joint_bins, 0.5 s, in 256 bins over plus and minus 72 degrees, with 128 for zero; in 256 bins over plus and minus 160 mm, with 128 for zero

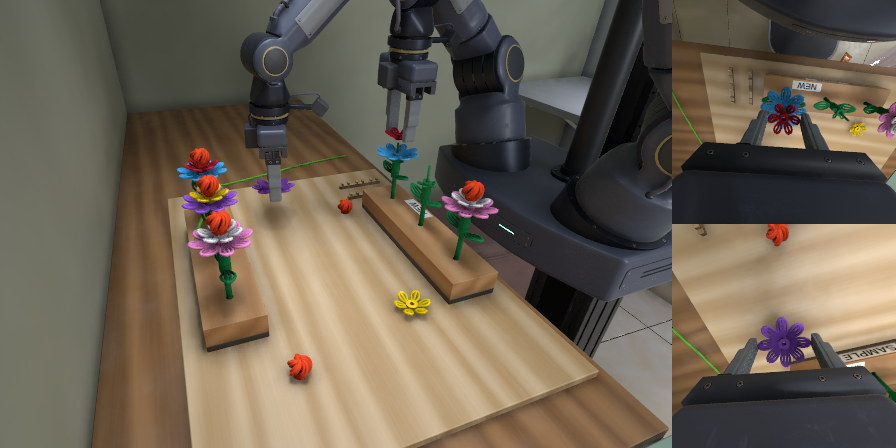R joints -18 45 -21 89 -7 49 18, 524 -182 83, 1 0 -100, 18 98 0, 77. L joints -54 39 0 99 -14 60 64, 307 -111 188, 0 0 -100, -2 100 0, 48. Torso joints 510. Base. Camera 681 511 432, -32 -79 -53, -93 37 2

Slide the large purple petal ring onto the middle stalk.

128 128 128 128 128 128 128 178 128 130 128 129 128 125 128 109 128 128 128 128
